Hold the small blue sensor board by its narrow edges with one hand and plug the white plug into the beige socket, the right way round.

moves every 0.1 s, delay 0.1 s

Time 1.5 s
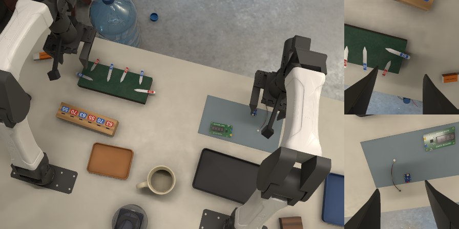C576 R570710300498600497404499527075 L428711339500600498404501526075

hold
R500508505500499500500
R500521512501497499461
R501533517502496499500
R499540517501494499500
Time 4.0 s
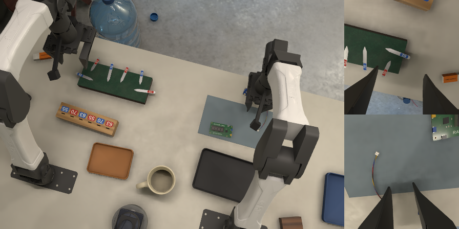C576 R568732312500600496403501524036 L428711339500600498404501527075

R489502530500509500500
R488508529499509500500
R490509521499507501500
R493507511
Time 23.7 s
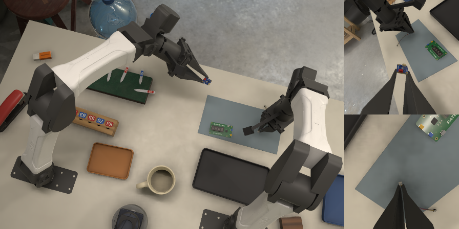C576 R574728294495600494444502583004 L529696321580555478442564449017

R504476523519518504500 L515477493510496493500
R504484527522521506500 L515473492510496492500
R504488525523522508500 L515472491509496491500
R504487524524522510500 L515473490508496491500
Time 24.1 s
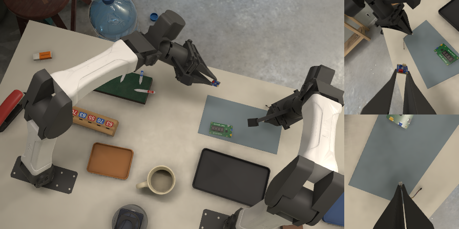C576 R575721302491598519464479591004 L535690318585551488450573454017

R505484524524521511500 L514474490507496491500
R506479522526520512500 L516475490507496491500
R507474518526518513500 L518476490506496491500
R507469514527517514500 L521482492504497493500
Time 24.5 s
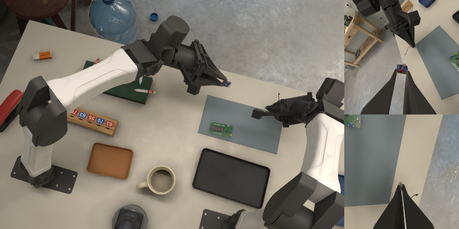C576 R578716311487585551493448585004 L541683315590542496460582459017

R506466510527515514500 L522489495503498495500
R504463504526512514500 L524496499
R502461497526509514500 L526502502
R498460491525507514500 L525508501
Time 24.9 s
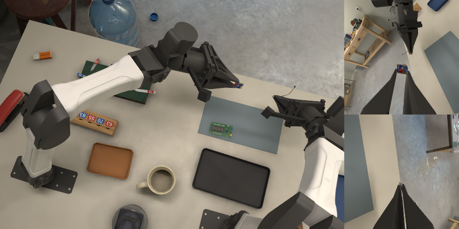C576 R580704314486561578519424562004 L549680313593538499465585461017

R491462488522504513500 L523511500
R480469492516502509500 L521511500
R472477498509500505500 L518508500
R478487500504500502500 L512505500
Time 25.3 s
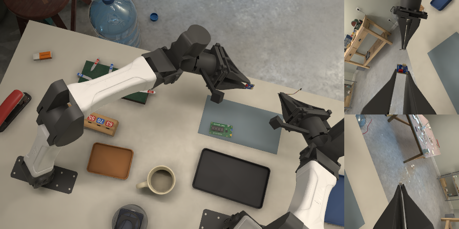C576 R576691312484537591533415541004 L556683313593538499465585461017

R488494501 L507502500
hold
hold
R498500499
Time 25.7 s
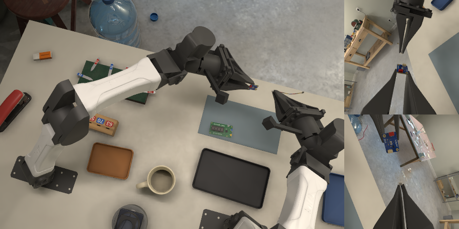C576 R572689312483536592534414539004 L557683313593537499465585461017

hold
hold
hold
R498500499501500500500
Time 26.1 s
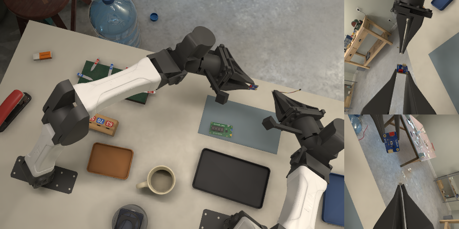C576 R572689312483536592534414539004 L557683313593537499465585461017

hold
hold
hold
hold
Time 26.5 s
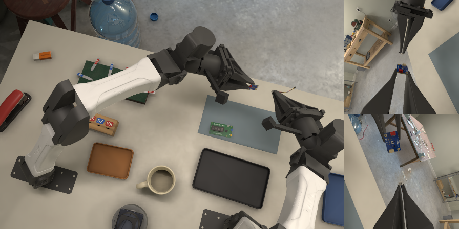C576 R572689312483535592533414539004 L557683313593537499465585461017

hold
hold
hold
hold
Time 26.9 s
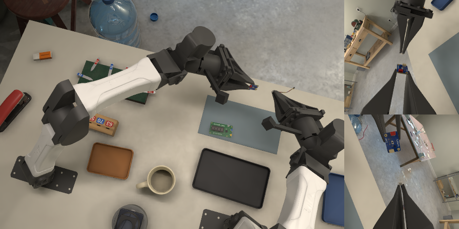C576 R572689312483535592533414539004 L557683313593537499465585461017

hold
hold
hold
hold
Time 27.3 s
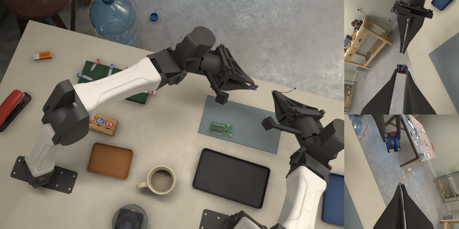C576 R572689312483535592533414539004 L557683313593537499465585461017

hold
R492497499500502500500
R486495498500503500500
R482494497499504501500
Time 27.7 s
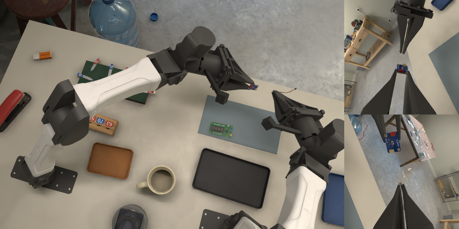C576 R571689312485536592534414539004 L557683313593537499465585461017

R483495496499504501500
R483497496498504501500
R484498496498504501500
R489500496
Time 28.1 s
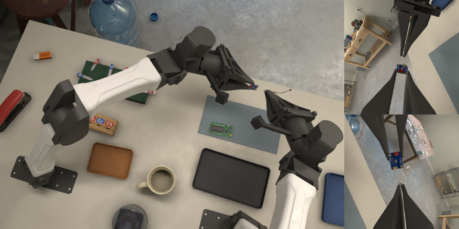C576 R564686311489536593536414537004 L557683313593537499465585461017

hold
R498503498
hold
hold
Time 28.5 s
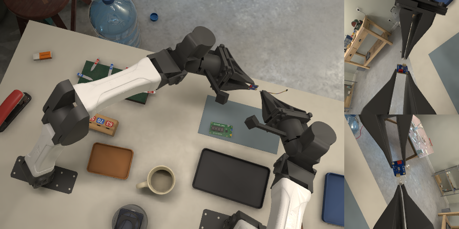C576 R563686311490536593536414537004 L557683313593537499465585461017

hold
hold
hold
hold
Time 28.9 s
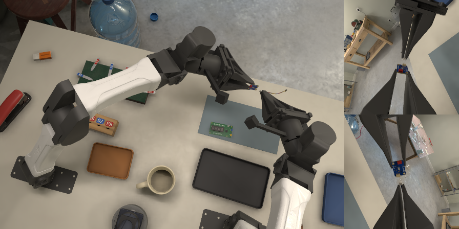C576 R563686311490536593536414537004 L557683313593537499465585461017

R496503498499500501500 L504502499500501499500
R494502497499499502500 L504501497501503498500
R494501497499498502500 L503499495502504498500
R494500497500497502500 L503498494503504497500
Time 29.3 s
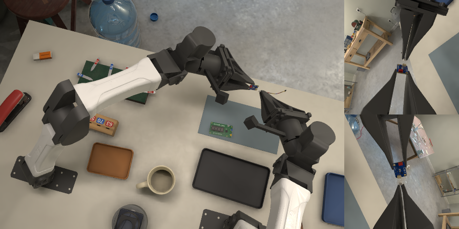C576 R562686310489536593536415537004 L557683313593537498465586462017

R494500497 L502499496503503498500
hold
L502501497501502499500
hold
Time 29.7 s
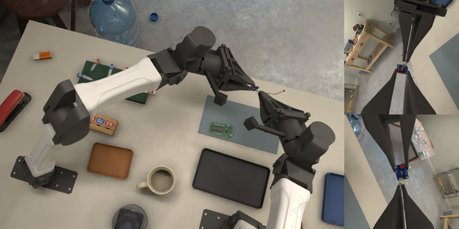C576 R561686310487536592536415538004 L557683312593535497466587465017

hold
L502501498
hold
hold
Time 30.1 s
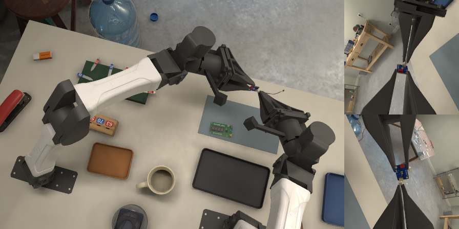C576 R561686310487536592536415538004 L557683312594535497466587465017

L502502497
R497500498 L502502496500502500500
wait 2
R496499498 L501503496500503500500
R495499498500499502500 L500505495500503501500
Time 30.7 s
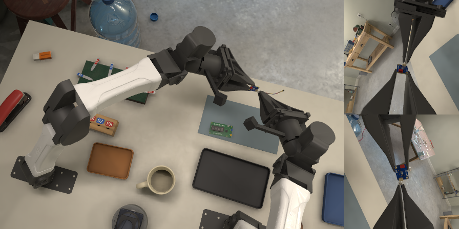C576 R561685310487536593536415538004 L557683312594535496466587465017

hold
hold
hold
L502505499500501501500
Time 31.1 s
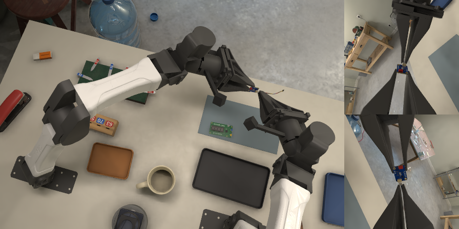C576 R561685310487536593537415538004 L557683311593535495465587466017

L502506501501500501500
hold
L502505500500500501500
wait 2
R496501498500498500500
R496501498500498499500
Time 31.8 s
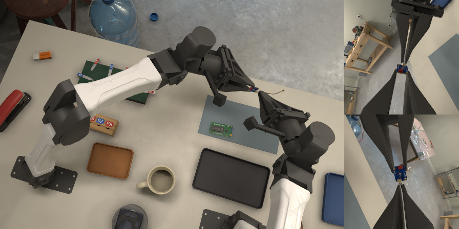C576 R561685310487536593537415538004 L557683312593535496465587466017

hold
hold
R496501498500498500500
R495500498
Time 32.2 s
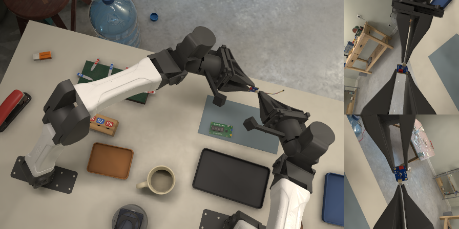C576 R561685310486536592536415538004 L557683312593535496465587466017

R495500498501497501500
R495500497
hold
hold
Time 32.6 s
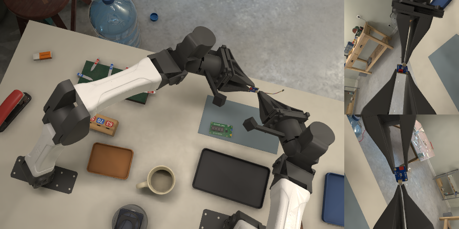C576 R561685310486535593536415538004 L557683312593535495465587466017

hold
R490498496501495501500 L503508500500499502500
R487495495502493501500 L503511500
R487495495 L503511501
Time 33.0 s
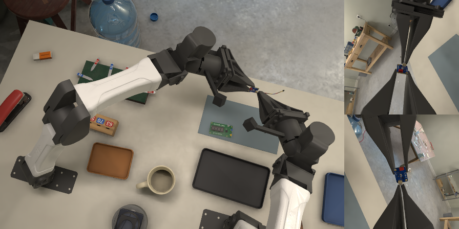C576 R560685310485535592535415538004 L557683311593536495465587466017

L503510501500499502500
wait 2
R478489493505488502500 L505518500500498504500
R469483491507483503500 L507526500500497506500
R460477488509478504500 L509532499500497507500
R452471485511473505500 L510539498500496508500
R444465481513468505500 L512546497500495509500
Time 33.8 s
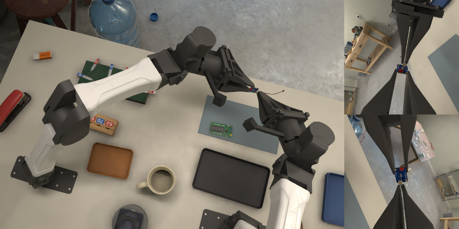C576 R559685310484535592535415538004 L557683311593536495464587466017

R436459477516463506500 L513553496500495511500
R428454472518458507500 L514561496500494513500
R421450467519454507500 L515567495500493514500
R421450467519454507500 L515569495
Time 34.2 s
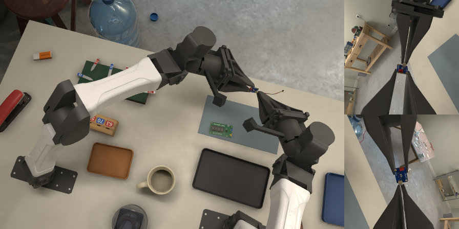C576 R558685309482534592535414538004 L557684311593537495464587466017

R422450467519454507500
hold
hold
hold
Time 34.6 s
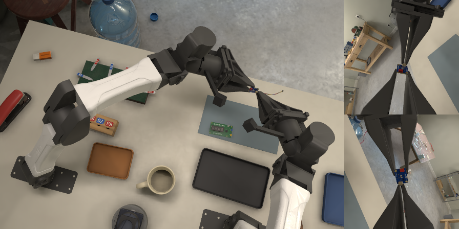C576 R558685309482534592535415538004 L557684311593537495464587466017

R429455472517459506500 L513561497500494512500
R437460477515464506500 L512554497500494511500
R445465481513469505500 L511547498500495510500
R453471485511474504500 L511540498500496508500
R461476488509478504500 L509533499500496507500
R468482491507483503500 L508527499500497505500
R477487494505488502500 L506520500500498504500
R485492496503492501500 L505513500500499502500
R494498498501497501500 L503506500500499501500
R501502499499501500500 L502500501500500500500
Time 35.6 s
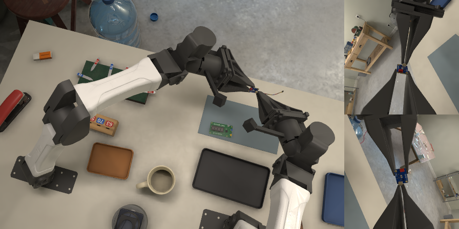C576 R560685310484535592535415538004 L557683311593536495464587466017

R502503499499501500500 L501499501
R501503499
hold
hold
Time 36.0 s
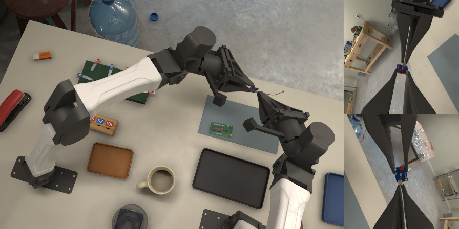C576 R561685310486535593536415538004 L557683311593536495464587466017

R500503500499501500500 L502499500
R502503500
R505504500498503499500
R504504500498503499500
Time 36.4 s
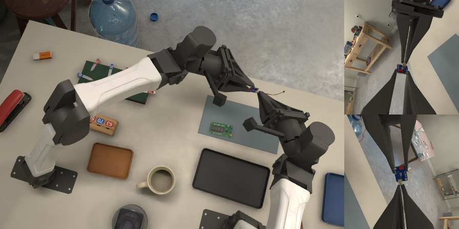C576 R561686310487536593536415538004 L557683311593536495464587466017

R504504500
hold
hold
hold
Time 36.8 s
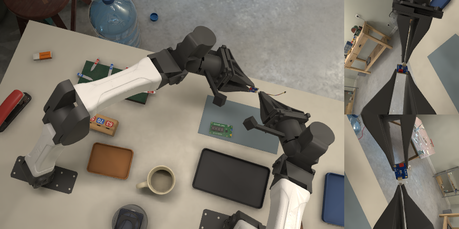C576 R562686310489537592536415538004 L557683311593536495464587466017

hold
hold
R499501499500500501500
R497500499500499502500
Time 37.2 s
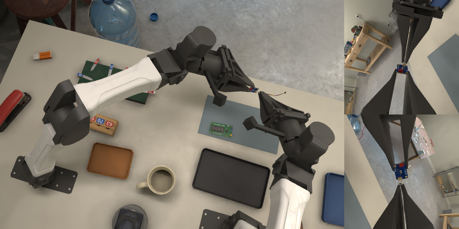C576 R562686310489537592536415538004 L557683311593536495464587466017

R496499499500498504500
R496498498500498504500
R495499499
hold
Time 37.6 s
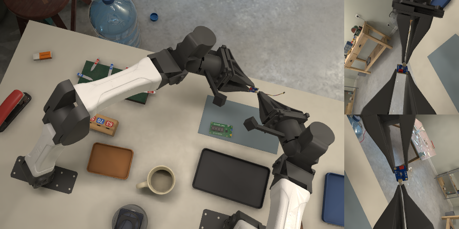C576 R560686310486536592538416539004 L557683311593536495464587466017

R499500499500500502500
hold
hold
R497500499500499502500
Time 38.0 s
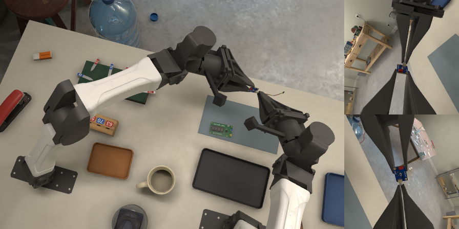C576 R561686310486536592539416538004 L557683311593536495464587466017

hold
R498500499500499502500
hold
R497500499500499502500
hold
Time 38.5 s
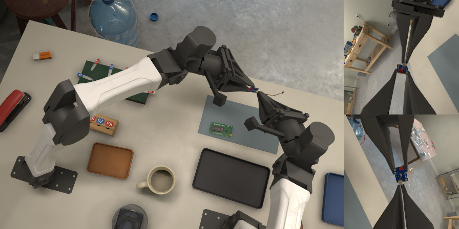C576 R560685310485536592540417539004 L557683311593536495464587466017

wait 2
R497500499500498502500
R496500498
R495500498
R496500498500498502500
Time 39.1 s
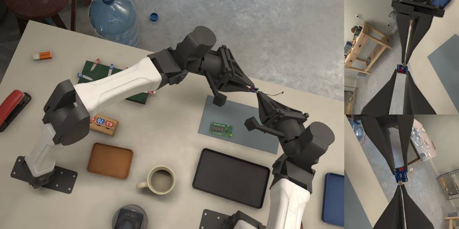C576 R560685310484536592540417539004 L557683311593536495464587466017

hold
hold
hold
R487495496502493503500 L504506500501499501500
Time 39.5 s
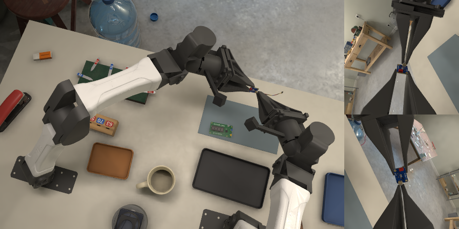C576 R560685310484535592540417539004 L557683311593536495464587466017

R478490494505489503500 L506513499500498502500
R470485492507484504500 L507520499500498504500
R462479490509479505500 L508527498500497505500
R454473486510475505500 L510534497500497507500
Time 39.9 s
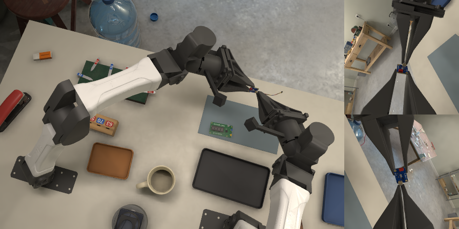C576 R559685310483535592539417538004 L557683311593537495464587466017

R446468482512470506500 L511541496500496508500
R438462478514465506500 L512548496500495510500
R431456474516460507500 L513555495500495511500
R424451469518456507500 L514562494500494512500
R418447465520452508500 L515569493500494514500
R417446464520451508500 L515570493
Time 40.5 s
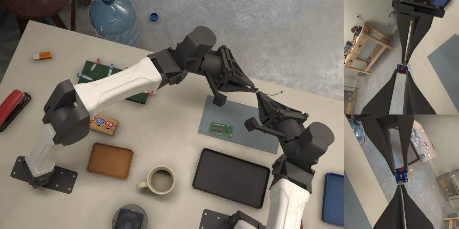C576 R558685309481534592539417539004 L557684311593537495464587466017

hold
hold
R426451470518457507500 L513562494500494512500
R435456476516462507500 L512554495500495511500
